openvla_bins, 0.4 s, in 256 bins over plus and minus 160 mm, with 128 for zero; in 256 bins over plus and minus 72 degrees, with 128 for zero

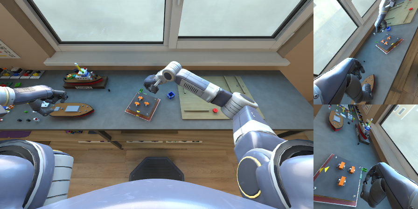R -37 -83 683, -2 53 85, -80 -52 31, 3, tips 18 34 106, 19 58 108, 6 45 65, -10 42 57, -22 41 52. L -419 11 466, 0 54 84, -48 74 -47, 21, tips 17 -22 107, 17 -72 108, 6 -43 74, -10 -40 66, -21 -39 60. Base. Head 0 57. Camera 631, 0 -54 -84

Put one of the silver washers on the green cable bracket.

70 116 152 128 134 136 0 128 128 128 128 128 128 128 128 128 128 128 128 128 128 128 128 128 128 128 128 128 55 128 128 128 128 128 128 128 128 128 128 128 128 128 128 128 128 128 128 128 128
